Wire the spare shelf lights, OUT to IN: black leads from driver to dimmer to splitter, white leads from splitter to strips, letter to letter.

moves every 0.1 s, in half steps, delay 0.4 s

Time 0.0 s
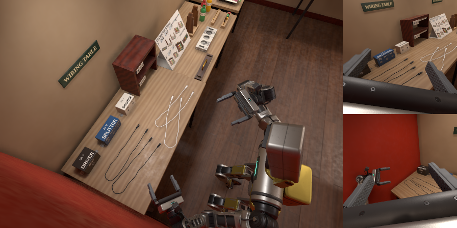C561 R559677351409507459459498591110e612728420 L491731290456507590584539538110e556786249

hold
R500494500 L500494500
R500482500e500482500 L500482500e500482500
R500466500e500466500 L500466500e500464500
R500452500e498452499 L500452500e498454499
R500448500e496450499 L500448500e494452498
R500452500e498452499 L500452500e496454499
R501456498e500456500 L500456500e500458500
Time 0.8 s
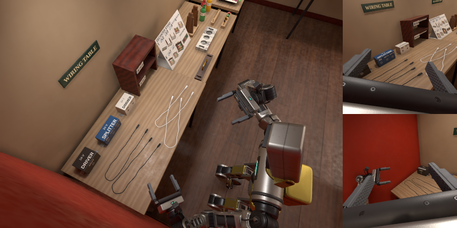C561 R559674351409507459459498591110e612726420 L491729290456507590584539538110e555785249

R500460500e500458500 L500458500e502458501
R500464500e504462501 L500464500e506460502
R500476500e506474502 L500476500e510470502
hold
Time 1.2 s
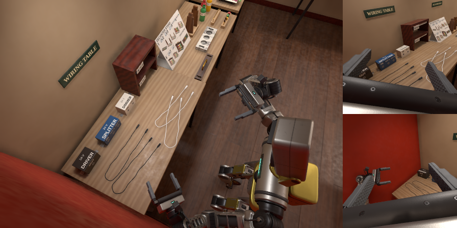C561 R559664351409507459459498591110e611716420 L491718290456507590584539538110e554775249

hold
hold
hold
hold
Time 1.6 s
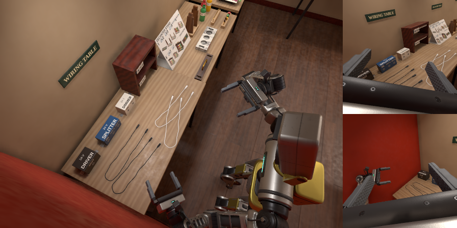C561 R559657351409507459459498591110e612708420 L491711290456507590584539538110e555767249

B500500499
B501500495
B504500488
B506500480
R499500502 B508500472
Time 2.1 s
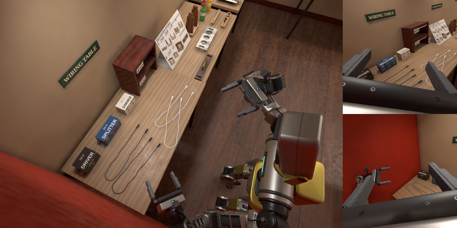C561 R559657351409507459459498591110e612708420 L491712290456507590584539538110e556767249

L499500502 B509500465
B511499459
B513499453
B515499447
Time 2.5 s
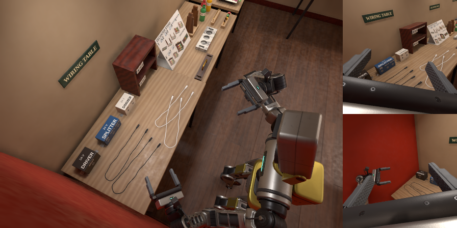C561 R560657354408507462462498592110e615708421 L489712295459507591585539535110e553767252

R499500502 L499500502 B517499441
B518499435
R501500503 L501500503 B520499430
B521499426
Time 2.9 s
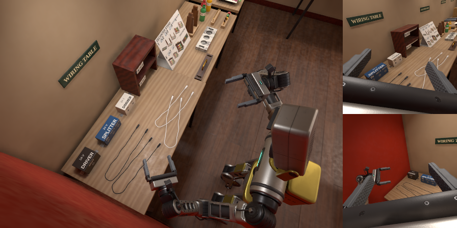C561 R563657364404507473473498596110e626708424 L486712313470507595589539525110e544767263

B521499423
B522498420
B523498418
B524498416
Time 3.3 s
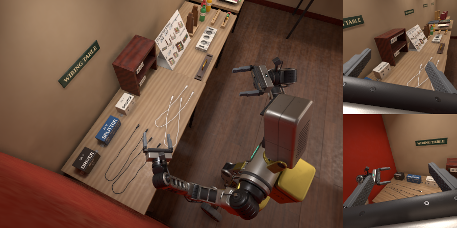C561 R571657379401507492492498600110e644708426 L485712344489507599592539508110e533766283

B524498414
B524498414
B523498414
B523498415
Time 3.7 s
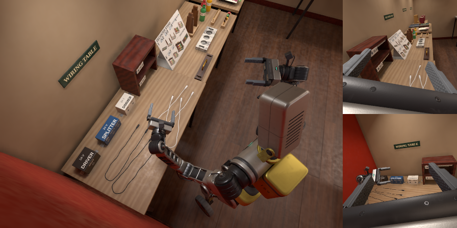C561 R584657395401507515515498599110e666708424 L493712381512507599591539486110e525767311

B523498417
B523499419
B522499421
B521499425
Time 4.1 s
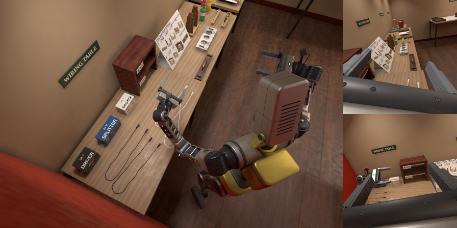C561 R602657408409507540540498592110e689708415 L510712418537507593584539463110e524767342

B520498429
B519499433
B517499438
B515499444
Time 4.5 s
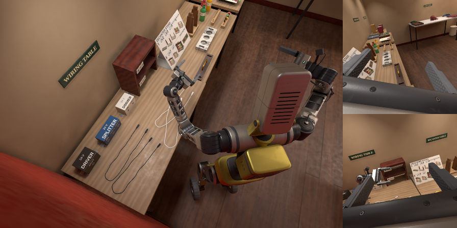C561 R621657416421507561561498579110e707708402 L535712448558507581573539444110e530767371

B514499450
B512500456
L498500499 B511500463
B509500470
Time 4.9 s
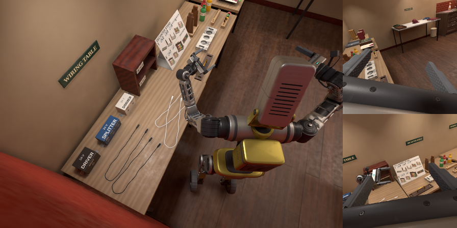C561 R639657419435507575575498566110e720708388 L560712467573507568560539431110e540767393

R498500499 B506500476
L498500499 B504500484
L496500499 B502500492
R497500501 B501500499
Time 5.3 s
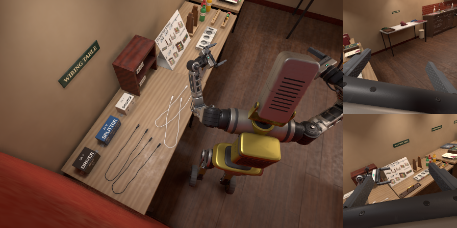C561 R651657419445507583583498555110e727708378 L579712477582507557551539423110e549767406

B502500507
B504500516
B507500524
L497500501 B509500532
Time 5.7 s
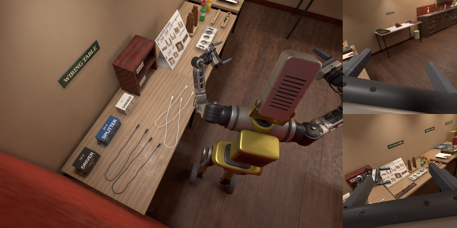C561 R655657419450507586586498551110e729708373 L586712480584507553547539421110e553767411

B511500540
B512500548
B514501554
R497500501 B516501560
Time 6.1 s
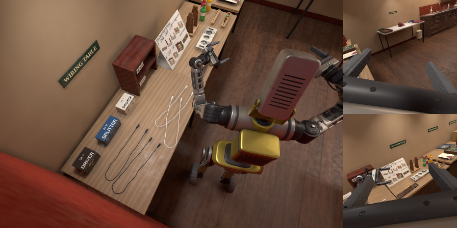C561 R652657422446507584584498554110e728708380 L581712481582507556550539423110e550767410

B517501566
L497500501 B518501571
L498500499 B520502575
B521502579
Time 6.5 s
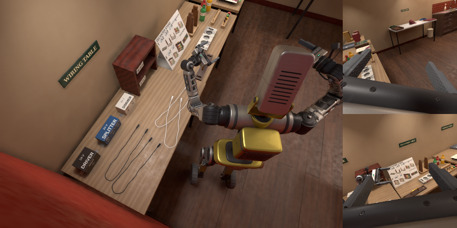C561 R642657433435507576576498565110e723708401 L563712481574507567560539430110e542767407

B521501582
B521501584
B522502585
B522502585
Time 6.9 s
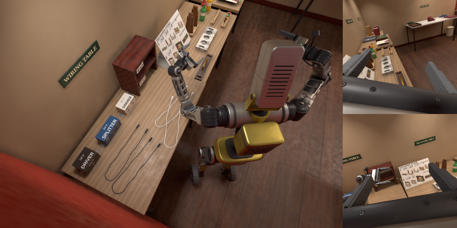C561 R623657446421507561561498579110e709708432 L536711477558507581573539444110e531766400

B522502584
B522502582
B521501580
B520501578
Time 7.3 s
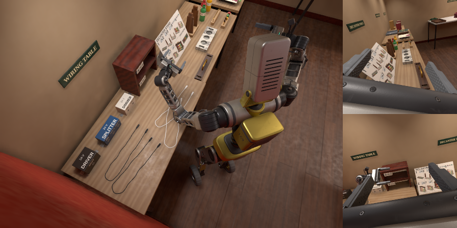C561 R598657456408507540540498592110e684708464 L506711465537507593584539464110e520767389

B519501574
B518501569
B517501563
B515501557
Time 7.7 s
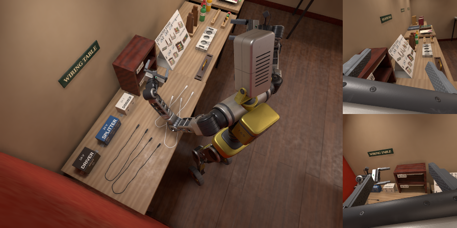C561 R571657460402507516516498599110e653708488 L480712446513507599591539485110e511767376

B513501551
B511501544
L502500501 B510500537
R502500501 L501500503 B508500529
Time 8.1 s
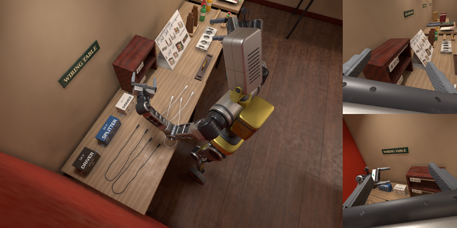C561 R548657458400507495495498600110e623708503 L462712425492507599592539504110e507767363

B505500521
B503500512
R502498501 L502498501
hold
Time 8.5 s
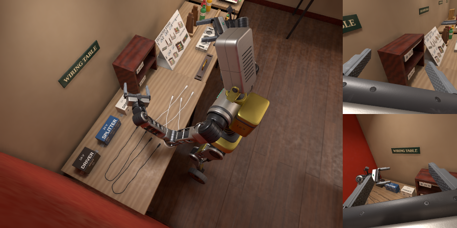C561 R534657454402507482482498598110e602708508 L452712410479507598590539517110e506767355

R501500503
hold
hold
hold
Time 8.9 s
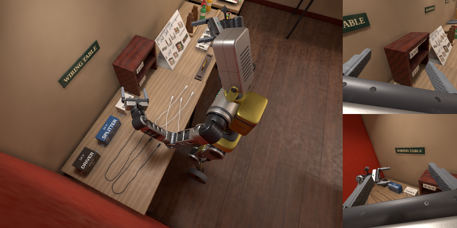C561 R529657452403507478478498597110e595708510 L450712405475507597590539521110e506767352

hold
L502504505497502501500
L502512516495508502500
L504524532491516501500e488494487
L506538543487524501500e483490478
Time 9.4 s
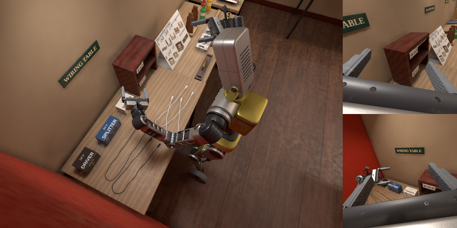C561 R530657453403507478478498597110e595708510 L450712406475507597590539520110e506767353

L510552549482530501500e478486474
L512568550478534502500e474484473
L513586548475536499500e472480467
L512602539474536494500e472478463
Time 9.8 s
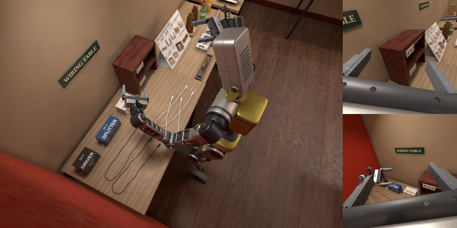C561 R530657453403507478478498598110e595708510 L451715410483512598591541511110e505766351

L508618523473536491500e471474458
L503628503472532489500e471472458
L494632483473524487500e474472457
L490632461474518485500e477472456
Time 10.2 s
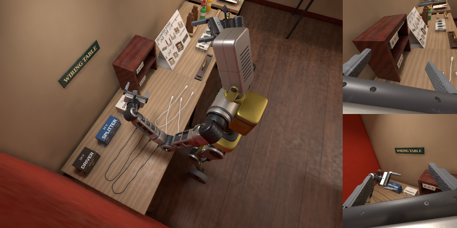C561 R530657453403507478478498598110e595708510 L453731421508528596590539481110e500763346

L483628441476512484500e480470458
L478618426476504484500e484472459
L474604419480500486500e486474464
L475588417483496489500e488476465
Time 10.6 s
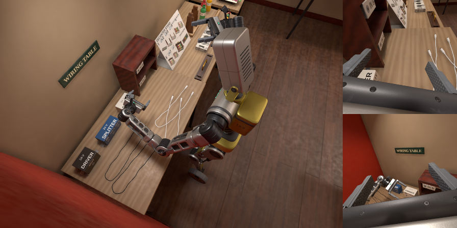C561 R530657453403507478478498598110e595708510 L453758420531544585586525456110e494757337

L477572422484494491500e491478468
L480554432487494495500e494482476
L484536448491494496500e496488483
L491522468
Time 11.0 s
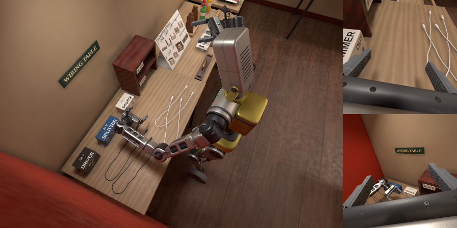C561 R530657453403507478478498597110e595708510 L449782405539552576586508450110e491751328

hold
L501502498
hold
hold
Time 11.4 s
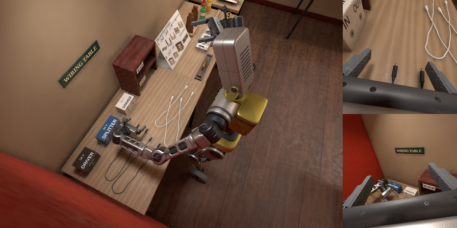C561 R530657453403507478478498597110e595708510 L445793391538556573589500454110e489747323

L499516502498500499460
L498530506498502499460
L498536506500502500460
L496532505499500502460
L499530502499500502473
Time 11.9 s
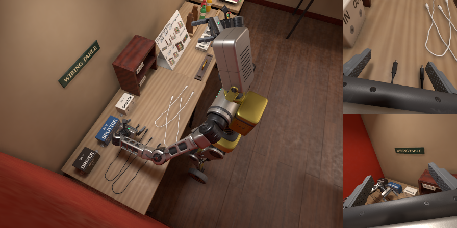C561 R530657453403507478478498597110e595708510 L445793391538557573589500454110e489747323

L499528502
L500524500
L500518500
hold
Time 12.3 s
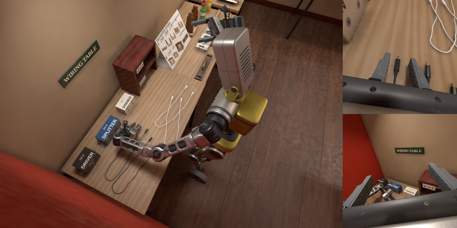C561 R530657453403507478478498597110e595708510 L445800391538557573588500453030e489748328

L500508500498500499500
L500508500498500499475
hold
hold
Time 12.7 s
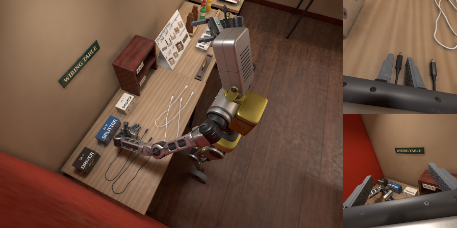C561 R530657453403507478478498597110e595708510 L445804392538557573588500453025e488749331

L500508500
hold
hold
L497492497499492502500
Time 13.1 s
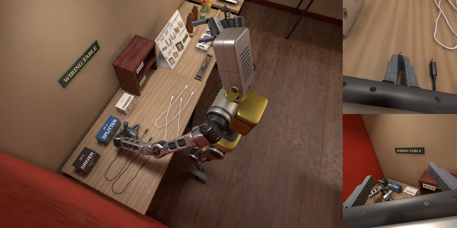C561 R530657452403507478478498597110e595708510 L445804392539557573588500453010e488749332

L494476493503484503500
L487464488507476505500
L484464485510468506500
L480468479512464507500
L478470474512462507500
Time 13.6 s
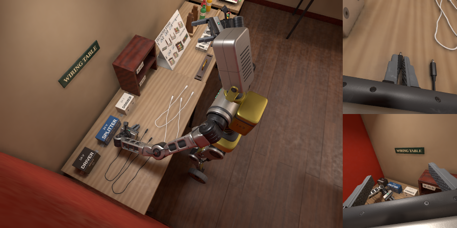C561 R530657453403507478478498598110e595708510 L444803391536557574590501456010e489749330

L476474469510462508500
L477478467510462508500
L475482466510464508500
L472484463509464510500
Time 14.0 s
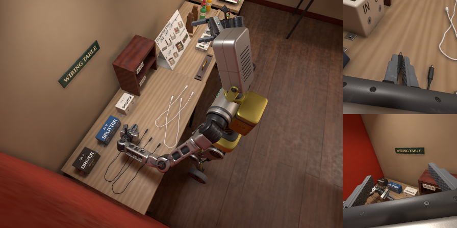C561 R530657453403507478478498597110e595708510 L441796387514553584597508478010e496751314

L471486460509462510500
L471488458507462509500
L470490456507462509500
L469490453505462509500
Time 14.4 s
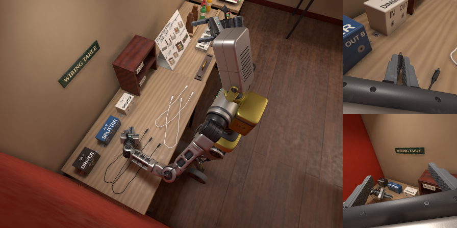C561 R530657453403507478478498597110e595708510 L435792380488547587599514506010e504750301

L469492449503462508500
L466492445503462508500
L465494441504460506500
L464496438503460503500
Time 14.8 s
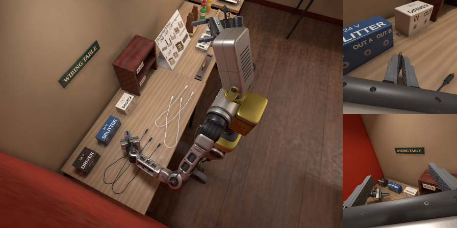C561 R530657453403507478478498597110e595708510 L429789371460541582592520534010e511749292

L458498432499460502500
L456500426498462499500
L451504418500462494500
L446508409500462489500
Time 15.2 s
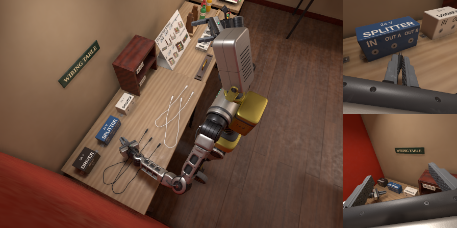C561 R530657453403507478478498597110e595708510 L423787359437537568577523559010e516747287

L440514403500466483500
L436518401503470475500
L433524413507478473500
L433526426509482473500
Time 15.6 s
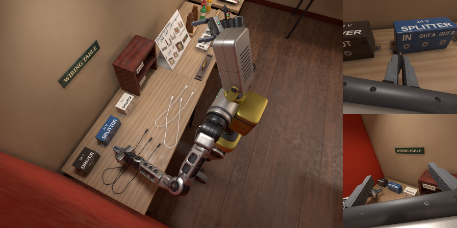C561 R530657453403507478478498597110e595708510 L413788343421538548558521578010e513736283

L441530453509488478500
L448528479507492483500
L467520496504496491500
hold
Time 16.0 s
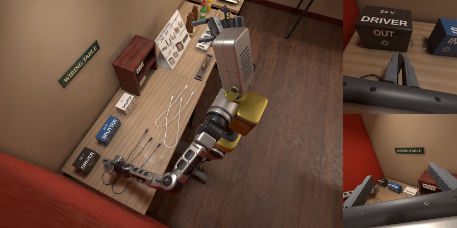C561 R530657453403507478478498598110e595708510 L399792323421551534544509589010e504728286

hold
hold
hold
hold
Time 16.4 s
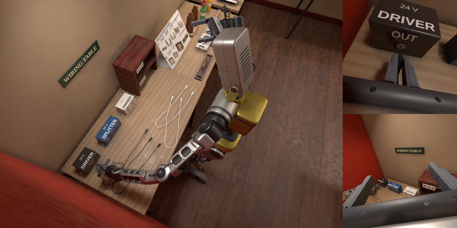C561 R530657453403507478478498598110e595708510 L390797319425557533540501592010e496733295

L490502503
L483502506501502498500
L481502510
L484500509500500500500
L486498507501498503500
